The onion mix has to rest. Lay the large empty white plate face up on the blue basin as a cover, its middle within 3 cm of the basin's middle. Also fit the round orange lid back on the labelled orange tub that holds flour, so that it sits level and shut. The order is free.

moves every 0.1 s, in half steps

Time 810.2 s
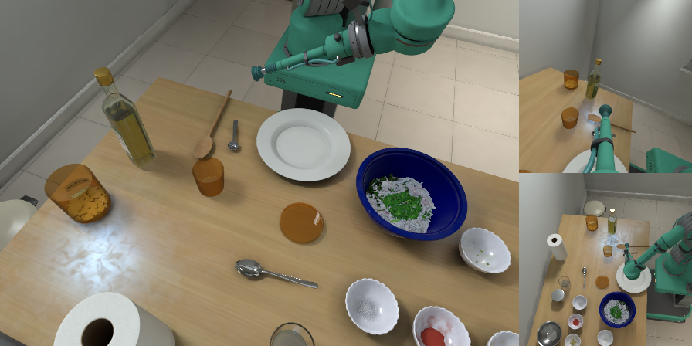C556 R500605384416551520498461592040e549505441

R498498501
R505512502496500495500
R516530505494502487500
R523544507489504480500
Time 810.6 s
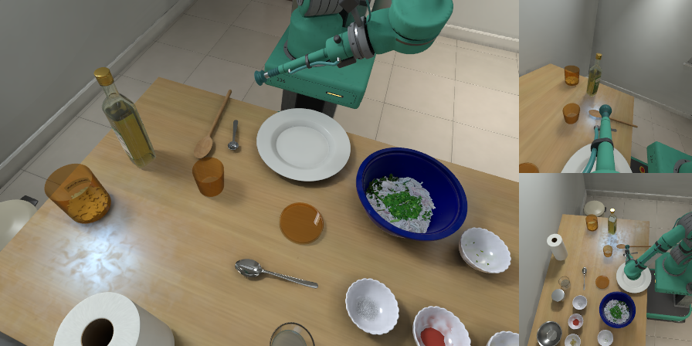C556 R503610385420556519497464593040e548505442

R526554508485506475500
R524554509483506470500
R522550509483504468500
R520548510482504466500
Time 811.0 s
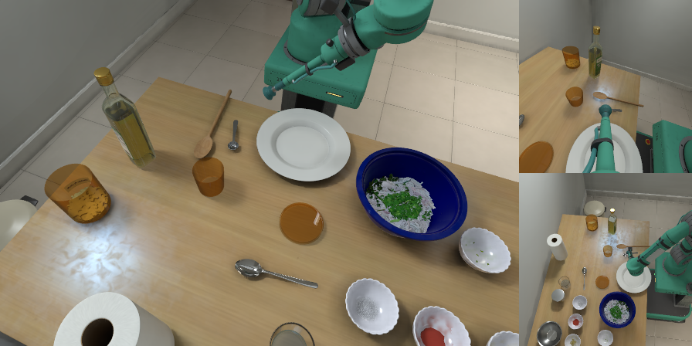C556 R508622387434574514494477597040e546504448

R522546507482506466500
R521544506483506468500
R521544506483506468500
R522544507483506468500
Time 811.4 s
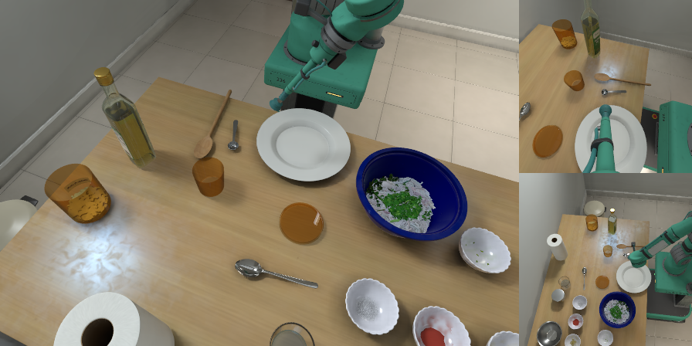C556 R513632388455589505495491600040e544504457

R522544507483506468500
R523544507480504467500
R526544508480504467500
R530546507483506468500
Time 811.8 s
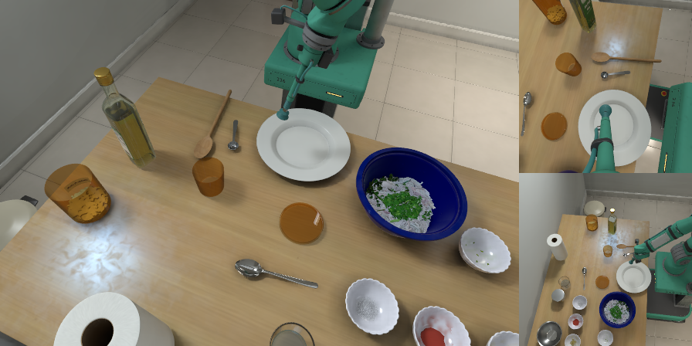C556 R519643390478597494499506600040e544504465

R534550505483506470500
R534548505485504474500
R534542505487504479500
R525528504491502486500
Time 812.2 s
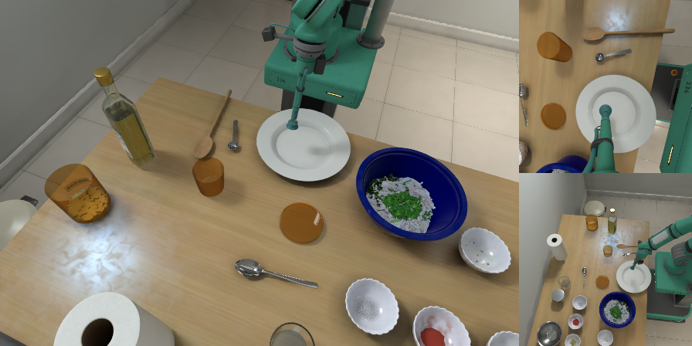C556 R526653391495599484505516599040e544505465

hold
hold
R500500500
hold
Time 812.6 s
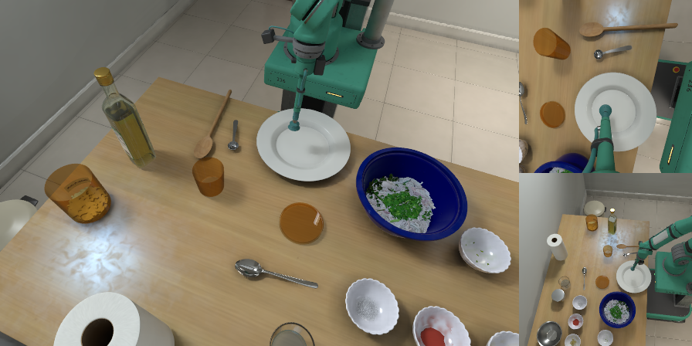C556 R527653391496598483505517598040e544505465

R509512501502498499500
R520532502502494499460
R531554504504490499500
R538568506506486498500
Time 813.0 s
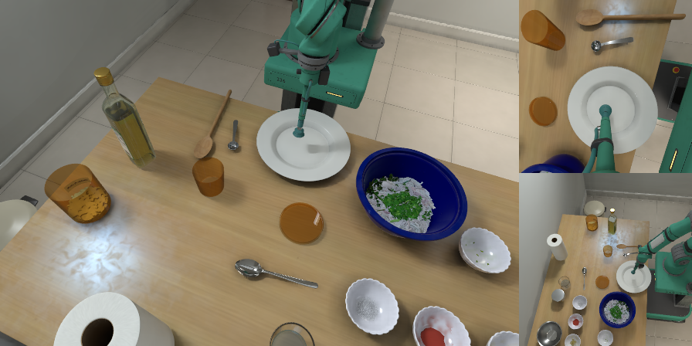C556 R532662391498599486499514599040e543507458

R532566502504486499500
R518554496502492499500
R507540496
R501528496
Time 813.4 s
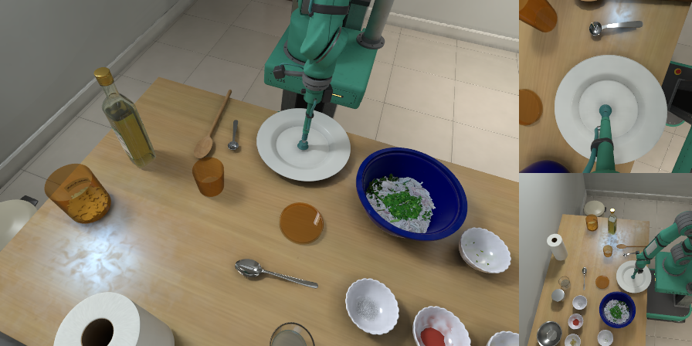C556 R536674391498599488494512599000e542511443

R499516498
hold
hold
R501494502
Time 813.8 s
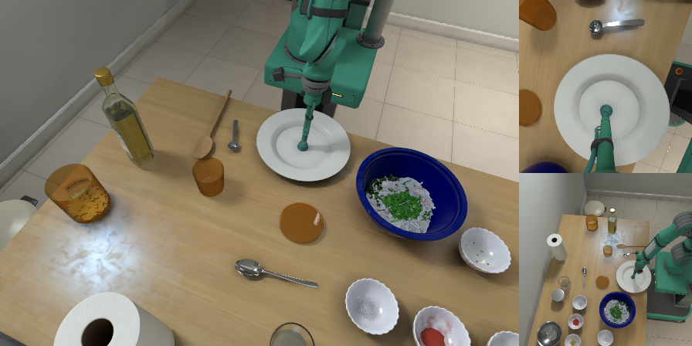C556 R536674390499599488494512599000e541512441

R501476502498498501500
R499450498
R501432496500498500500
R502420495500498500500
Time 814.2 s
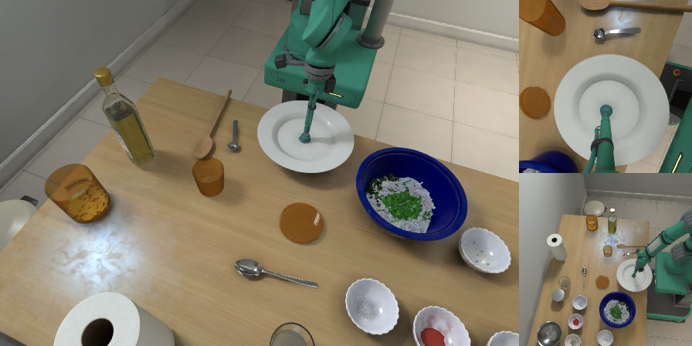C556 R536664390499599487493513599000e542508451

R506416492500496500500
R508428491
R509444490
R506468492
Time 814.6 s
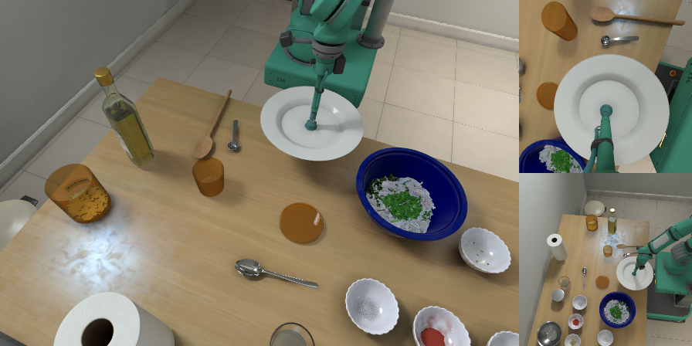C556 R538650389499599487491513599000e544505464

R501488496
hold
hold
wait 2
R499494498500498500500
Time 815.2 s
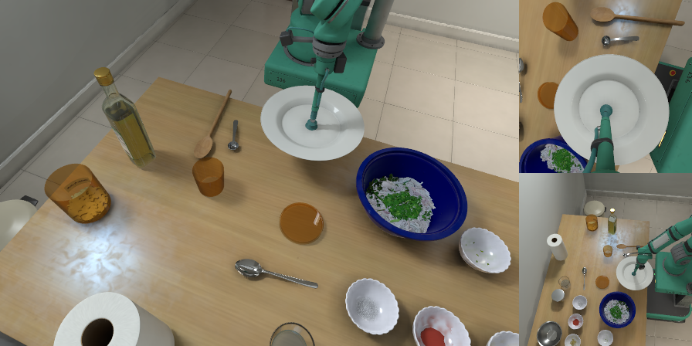C556 R538650389499599487491513599000e544505465

hold
R497496499
hold
hold
R499496498
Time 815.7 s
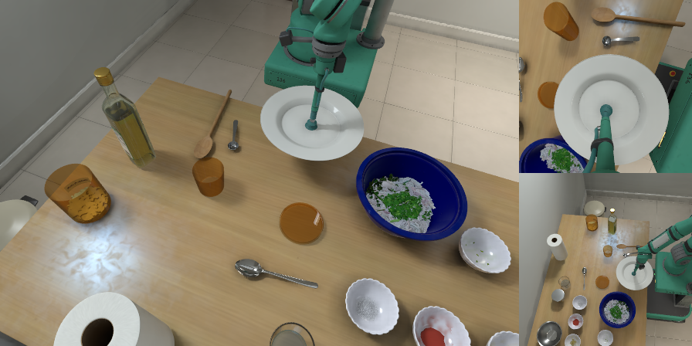C556 R538650389499599487490513599000e544505465

R508492491
R524482477500496500500
R542476462500492500500
R556476449499486498500
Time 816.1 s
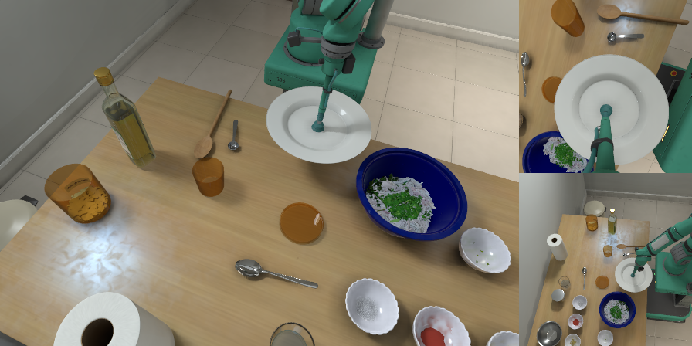C556 R543647384499599487487513598000e544504463

R568480441499482498500
R574484432499480498500
R575488430501478497500
R577490429501476497500
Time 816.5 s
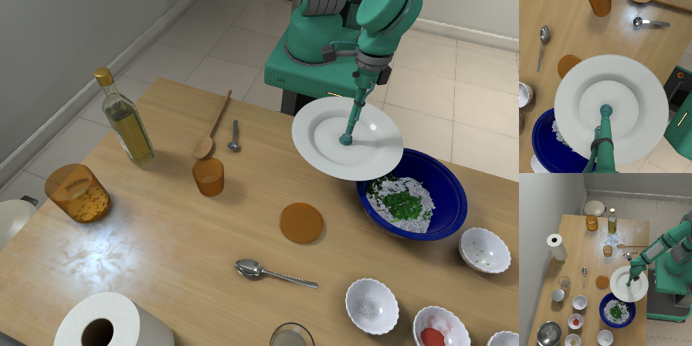C556 R557645372500599488475512596000e546505450

R578492431499476498500
R578494431499476496500
R578494431499476496500
R577496429499480498500
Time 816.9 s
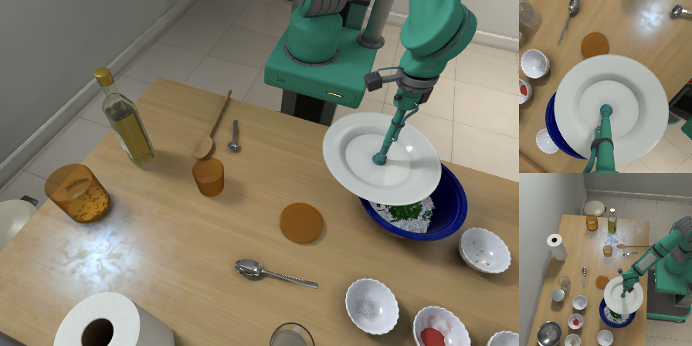C556 R576644355503599490456510589000e552508435

R574506432497484499500
R566520439497490497500
R550530455499494496500
R529536473
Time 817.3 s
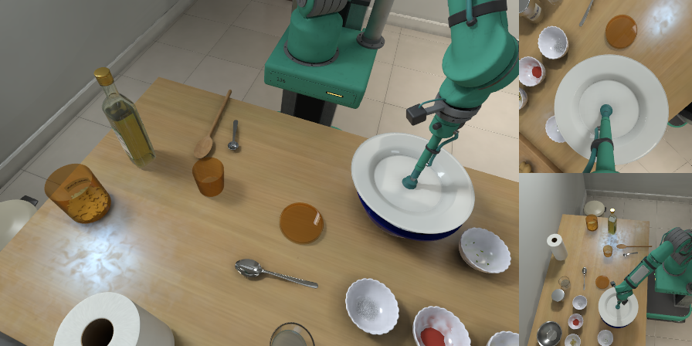C556 R591649342504599490448510585000e560515421

R513534487497500499500
R502524495
R499512498
hold
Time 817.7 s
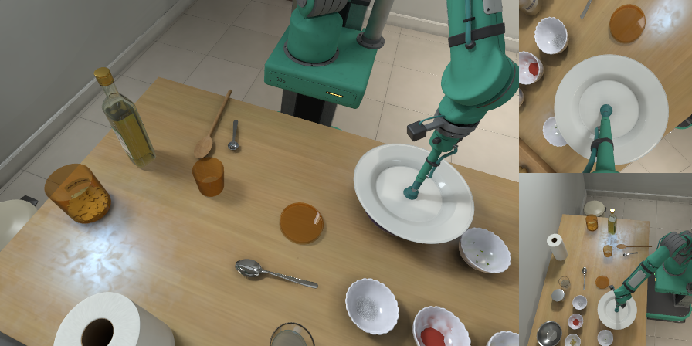C556 R593655340505599489448511585000e562517418

hold
R497504499500500500530
hold
hold
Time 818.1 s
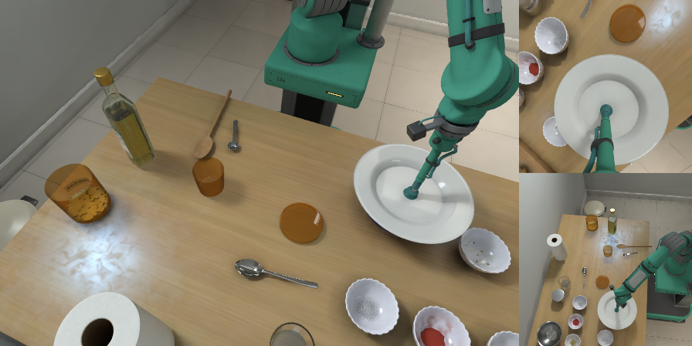C556 R593655340504599489448512585000e562518417

hold
hold
R499498503
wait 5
R498498505
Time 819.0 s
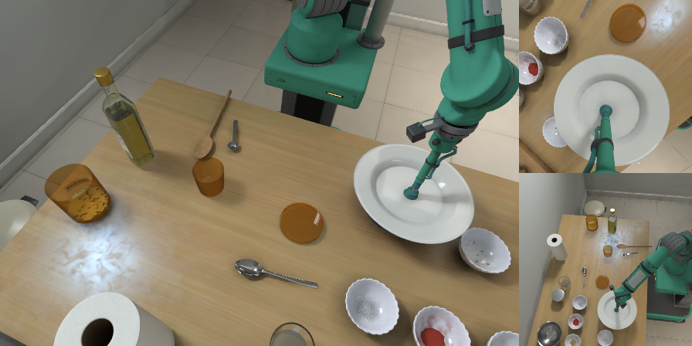C556 R593655340504599489448511585040e562518417

hold
hold
hold
R494476502
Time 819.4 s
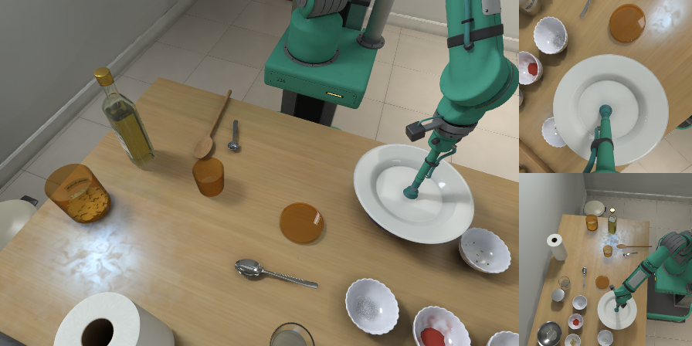C556 R593655341504599489448511585040e562517418

R486452503497502499500
R463438502491508499500
R440442504487514498500
R420458502482518496500
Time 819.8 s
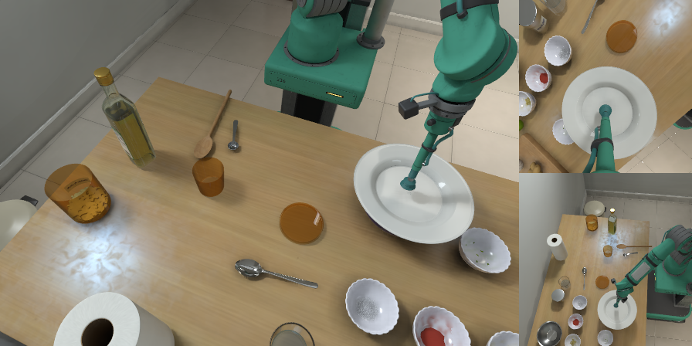C556 R585644341505598483453517587040e556511428

R409476500478520497500
R404492499476522498500
R408504496476522498500
R408514491476522498500
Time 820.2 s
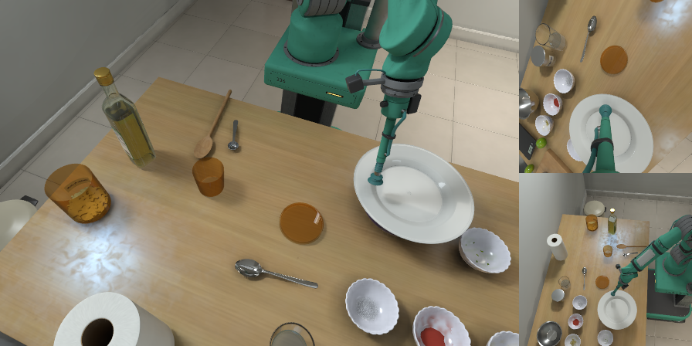C556 R565642341504594465468534588040e548508439

R408520489476522498500
R409526489476520498500
R417532486480518498500
R432530485485514499500
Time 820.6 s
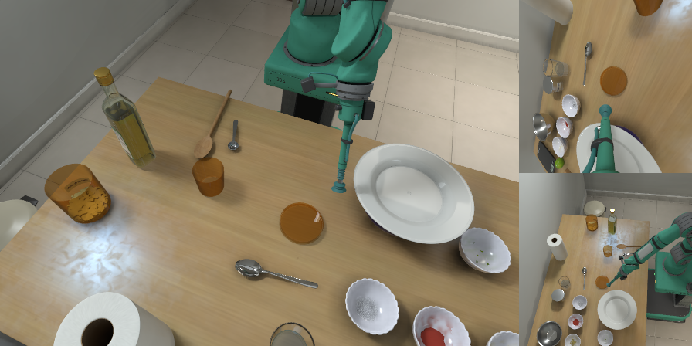C556 R546648338500587450483549585040e544510440

R447524488489508499500
R466512493
R482500498498502501500
hold
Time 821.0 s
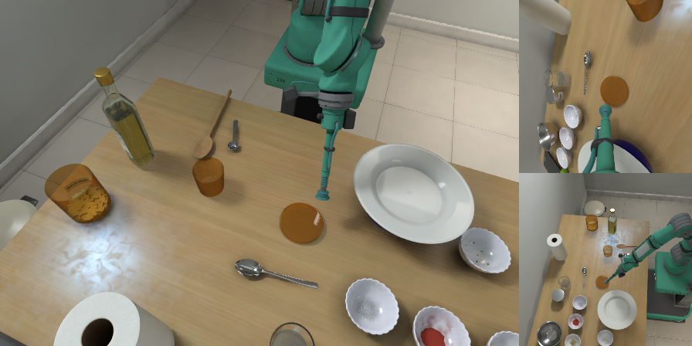C556 R539652336498584446486553583040e543511436

R496496501
hold
R497498499
R495500498503500501500
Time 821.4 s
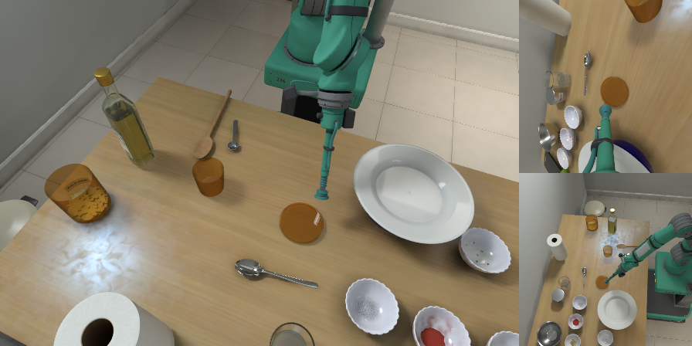C556 R539652336498584446486553583040e543511437

R495506498506500500500
R492510496506502500500
R492510496506502498500
R492506496506500498500
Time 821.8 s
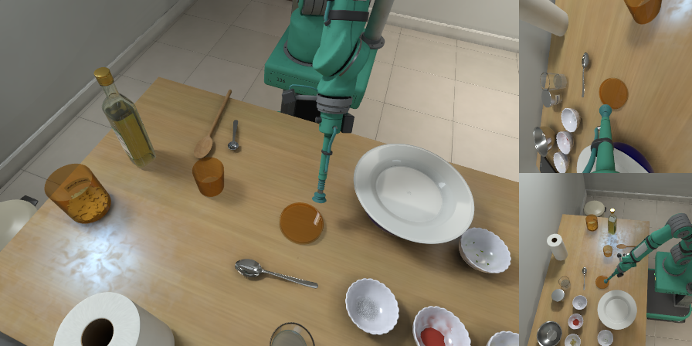C556 R538654335497586449487550586040e542511432

R492510496506500498500
R490512497506500500500
R484514497509502501500
R484514495511502501500
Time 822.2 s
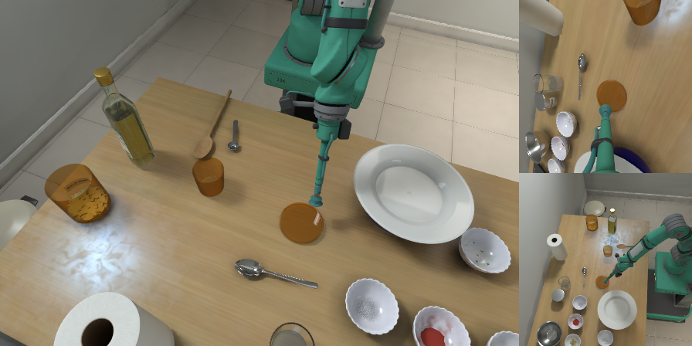C556 R535657334497589454488545588040e541511426

R492514496512502498500
R497512497511500496500
R492512496511500496500
R487514494512502498460
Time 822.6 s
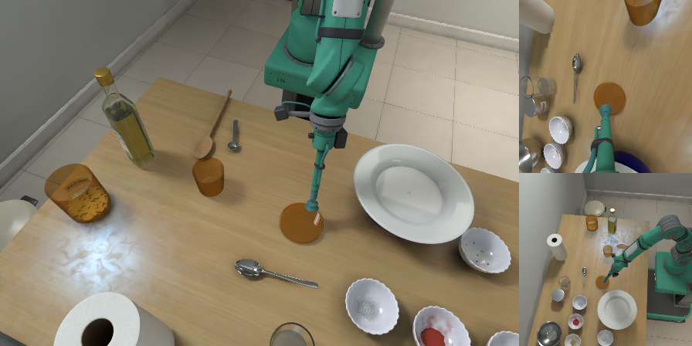C556 R534660333498593462489537592040e540513421

R483530493521504499500
R479540488529506498500
R483544487525504500500
R490542489517502500500
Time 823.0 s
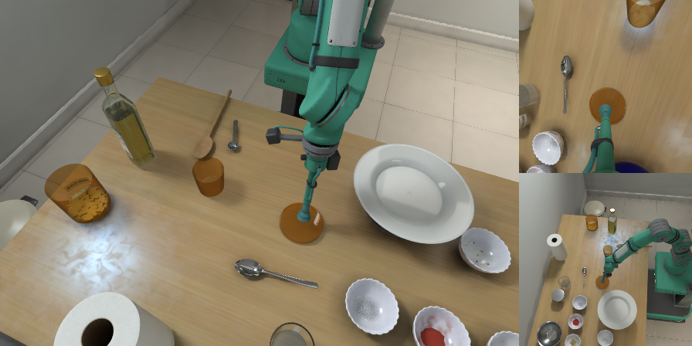C556 R530668331498598480492520598000e538519408

R495532491
R497522492
R499512498
hold
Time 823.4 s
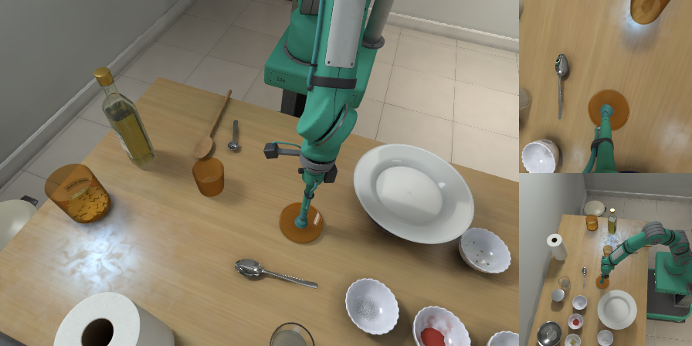C556 R530672329498599483493517598000e537523403

hold
R500492500
R498472501496502501500
R496444499488502502500
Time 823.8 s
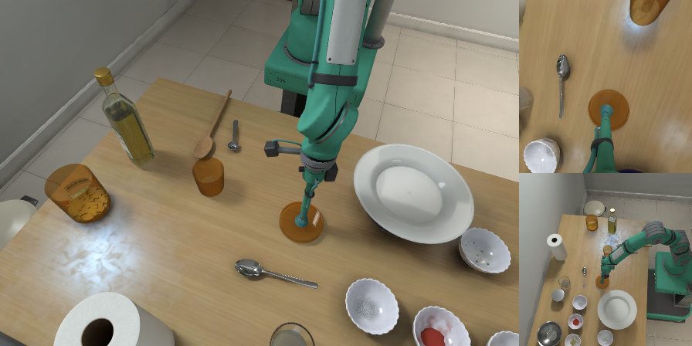C556 R530670329498598482493517598000e538522405

R492430501480504503500
R485426501473506503500
R481430500470506504500
R473434501470506504500
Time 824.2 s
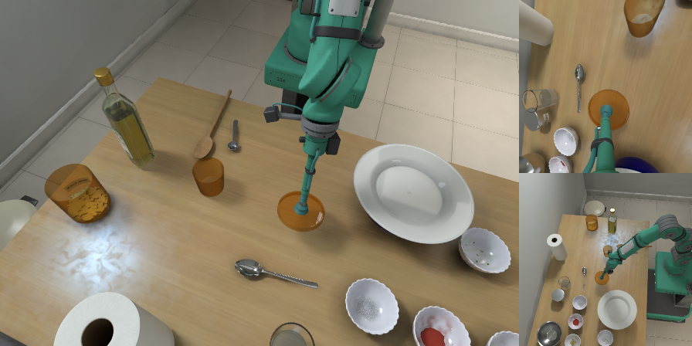C556 R527656329495594467496533594000e539512421

R467440503470506504500
R463448502474506505500
R462458500482504504500
R475476500490502501500
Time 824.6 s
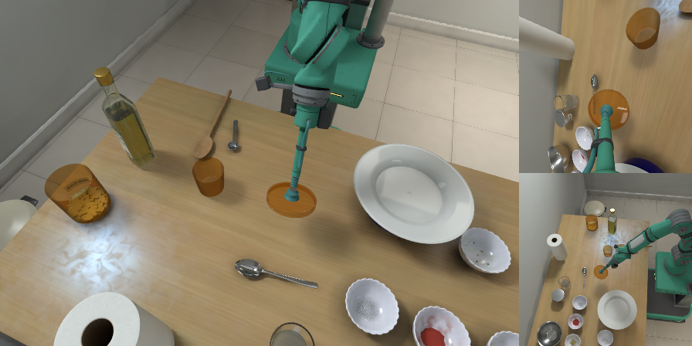C556 R521644330490585449498551586000e538507434

hold
hold
hold
hold
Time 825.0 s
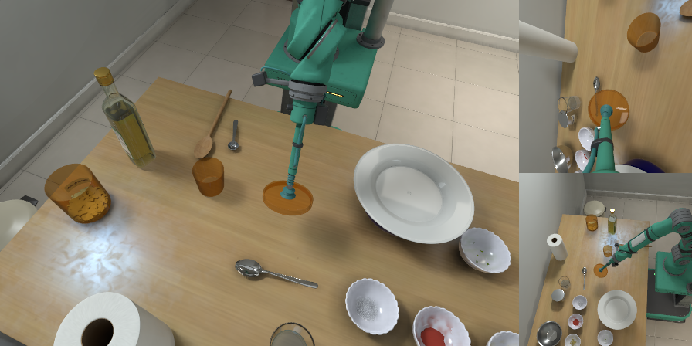C556 R518642331490584447499553585000e538507435

hold
R501500496
R500502494
hold
hold
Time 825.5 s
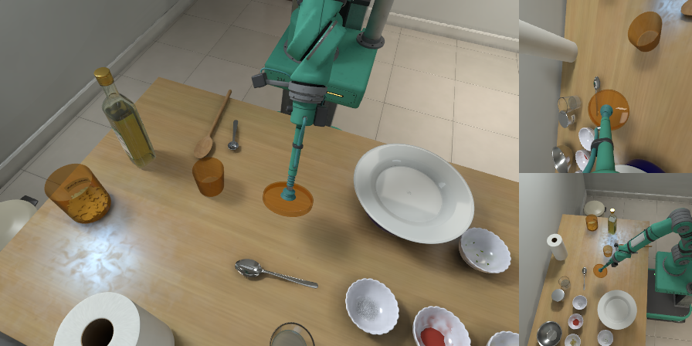C556 R518642330490584447499553585000e538507434

hold
R484494501
R469490502
R465488502
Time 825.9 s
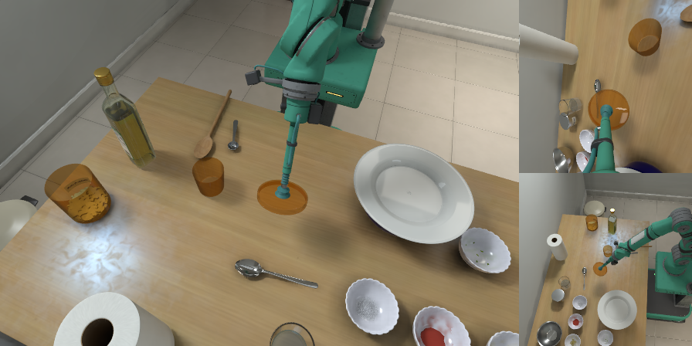C556 R515641330490584447499553585000e537507436

R450484502
R430480505
R415480506
R407484506
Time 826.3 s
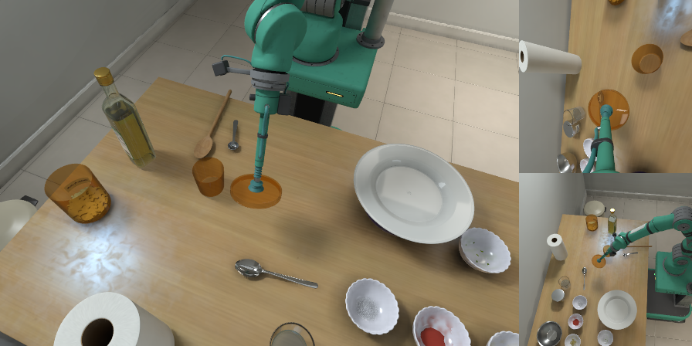C556 R501637332491584447499554584000e534509440

R401486508501502502500
R400488509503508501500
R400492509504516499500
R400494509506522498500
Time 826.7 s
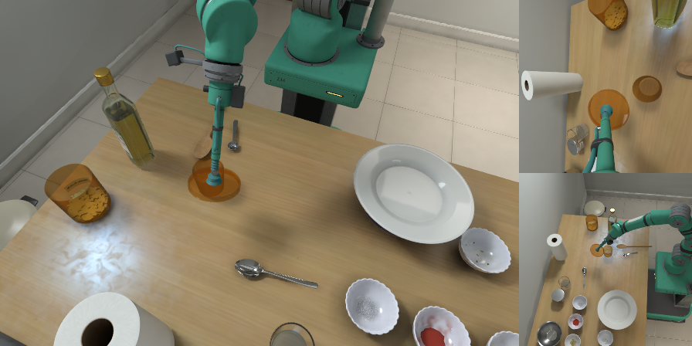C556 R477634334488585449506552585000e528511438

R399494507508526497500
R399496507508528497500
R399498507509530497500
R400500509509530497500
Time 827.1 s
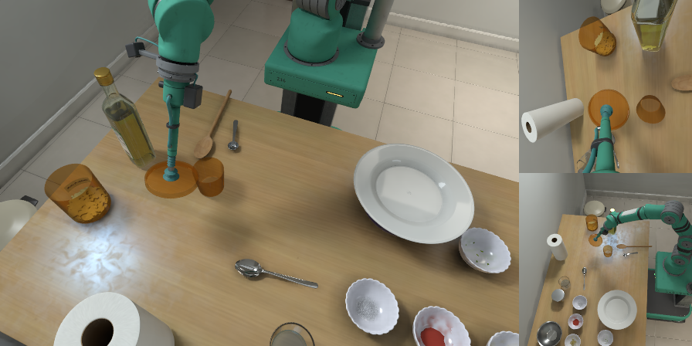C556 R457633336482589457524546586000e520513432

R400502509509530497500
R399502507508530497500
R399504507508528497500
R403506508506524498500
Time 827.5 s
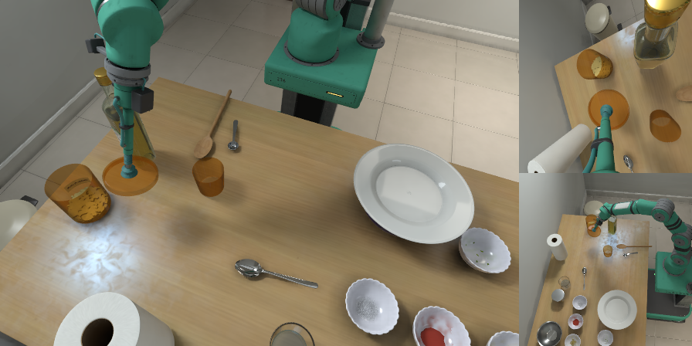C556 R433634338477592469546538580000e509518425

R412506507506520498500
R426506506504514501500
R448506503503508501500
R475502502
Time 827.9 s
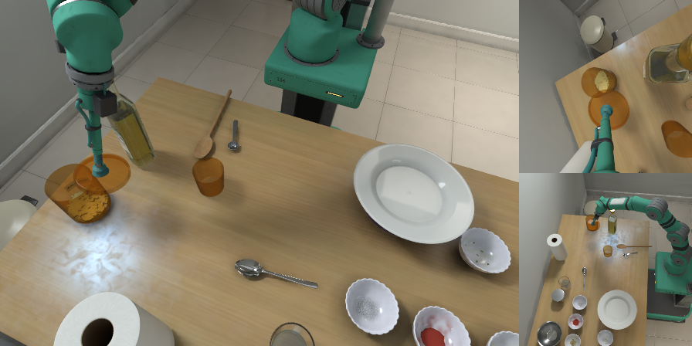C556 R419635340476594474553535577000e500524421

hold
R499500498
hold
hold
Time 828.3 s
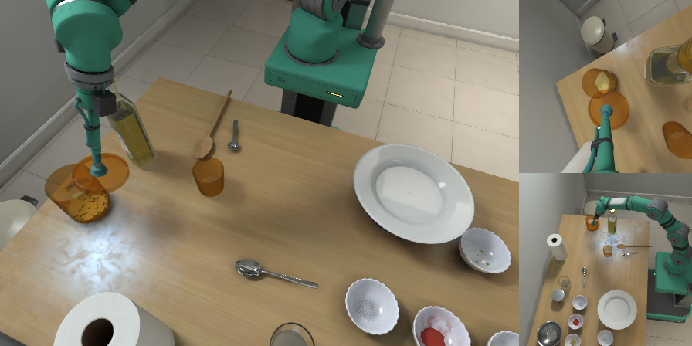C556 R419635340475593474553535577000e500524421

R481502500500502500500
R459504504501504497500
R441508507501508497500
R433510508501510497500
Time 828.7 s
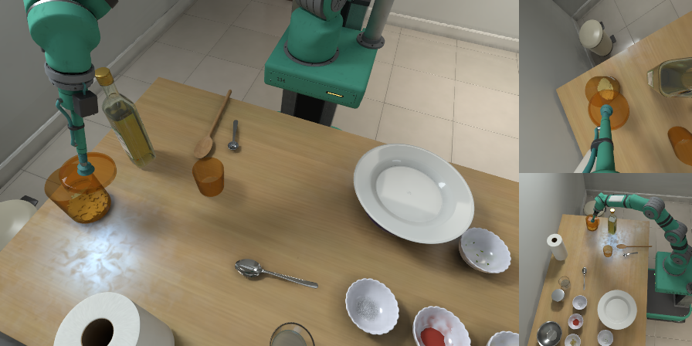C556 R410636341476594476557533575000e495527419

R437514507503510497500
R445516506
R460518501500504500500
R474518498
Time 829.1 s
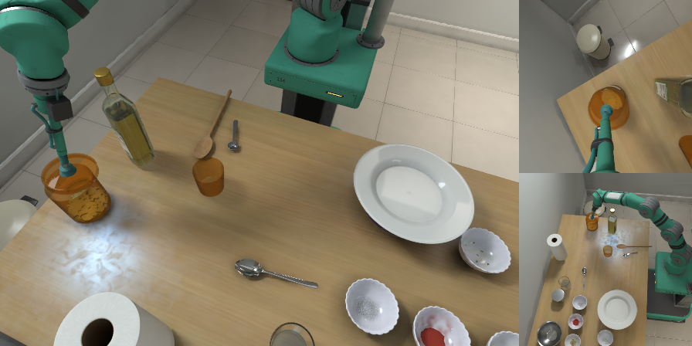C556 R399639342477595479561531573000e487535416

R485520494
R489518493
R490510491
R488506489500500500500
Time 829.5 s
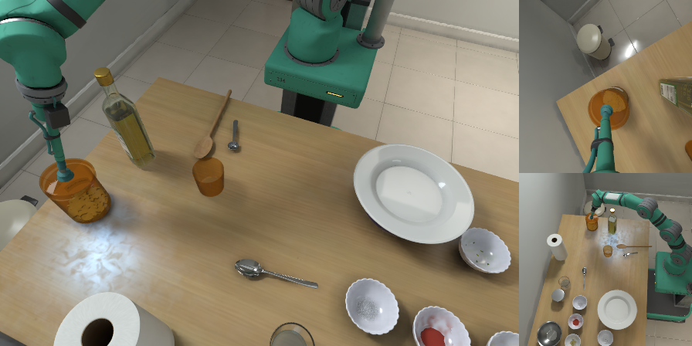C556 R397643341477595479561531573000e485538415

R489510491506500494500
R492516494513500487500
R496520495514500485500
R499522496511500488500
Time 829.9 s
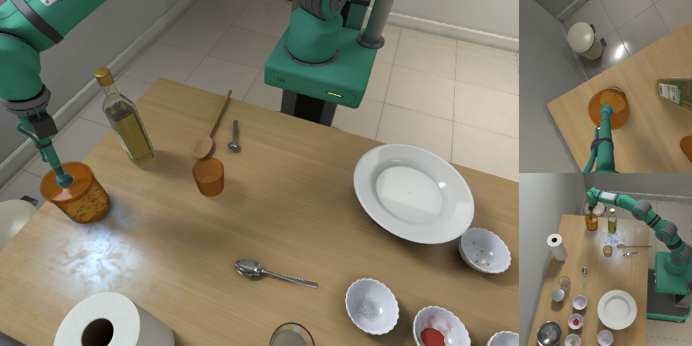C556 R396646340486598487564518575000e479547410

R499514498504500494500
hold
hold
R500506500500500500500
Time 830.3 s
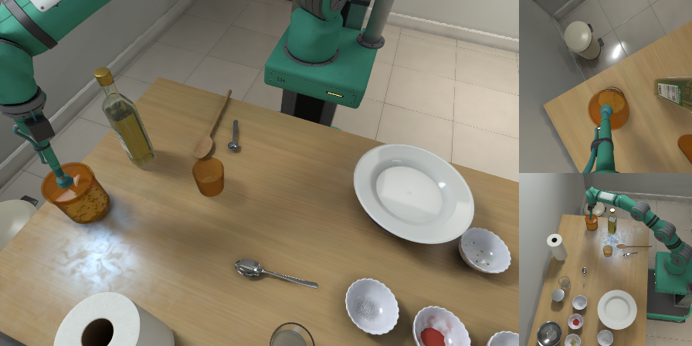C556 R396646340488599489564516575000e477551409

hold
R500506500500500500530
hold
hold
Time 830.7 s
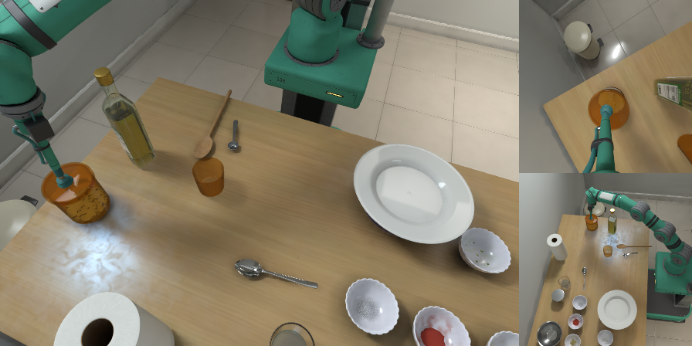C556 R396646340488599489564516575000e477551408

hold
hold
hold
R503488501498500501500
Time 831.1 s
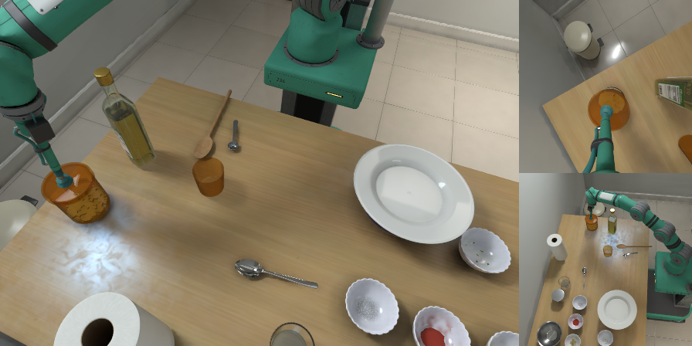C556 R396647340488599489564516575040e477551409

R508468504497500503500
R513450506492498509500
R516446505488498515500
R521448506486498515500
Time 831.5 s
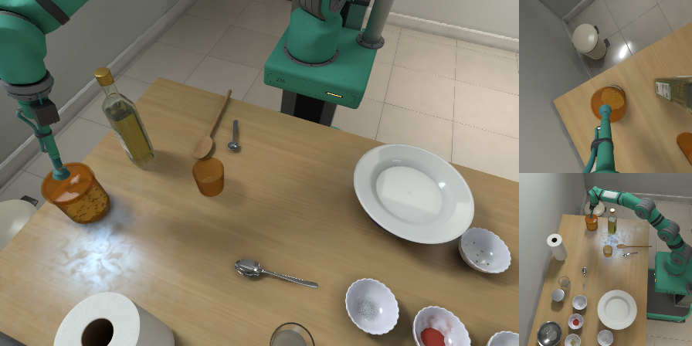C556 R398639341482597483562524575040e483540413

R525450504485496518500
R527452505484496520500
R531454504484498520500
R537456502482498521500
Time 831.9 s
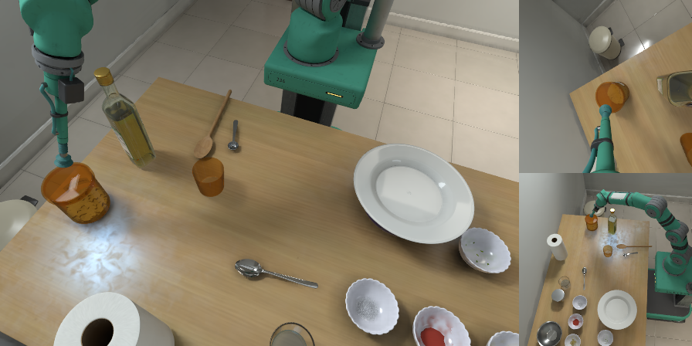C556 R404629341469590471555542572040e496525422

R540456501482496521500
R543458502485496518500
R537466502489498512500
R522482501
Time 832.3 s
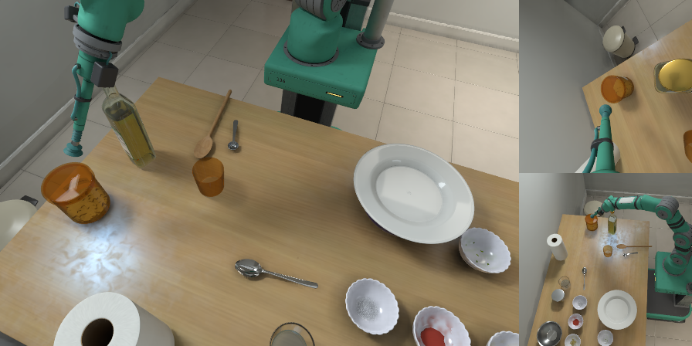C556 R413620342457581460547558567040e508516431

R506496500498500501500
hold
hold
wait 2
R501496502
